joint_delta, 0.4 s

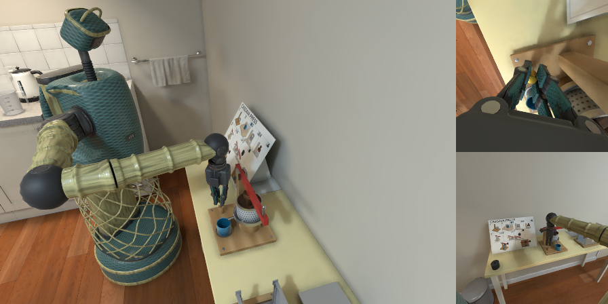R joints 100 39 81 99 97 86 -44, 770 -133 93, 0 1 -100, 98 21 0, 13. Torso joints 539. Camera 1162 -769 767, -41 74 -53, 89 45 -4

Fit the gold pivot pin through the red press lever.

R517513516506521496509487
